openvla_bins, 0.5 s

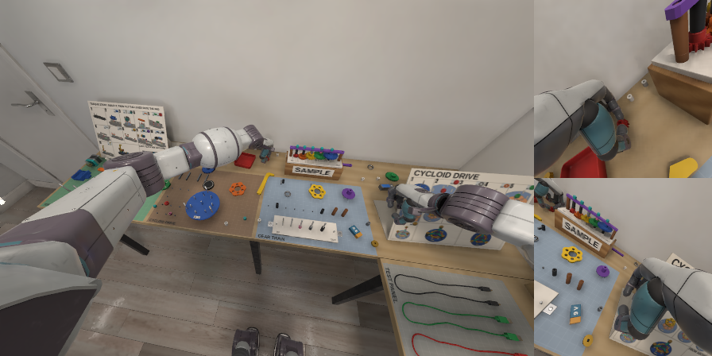R 445 121 632, 0 65 76, 15 -75 64, 10, tips 24 37 133, 26 80 135, 9 54 93. L -2 -109 1011, -1 65 76, -39 70 -60, 3, tips 24 -41 133, 27 -73 135, 9 -55 83. Base. Head 9 50. Camera 710, 0 -65 -76

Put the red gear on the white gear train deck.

128 128 128 128 128 128 21 128 128 128 128 128 128 128 128 128 128 95 88 128 128 128 1 128 129 129 128 127 128 128 128 128 128 128 128 128 128
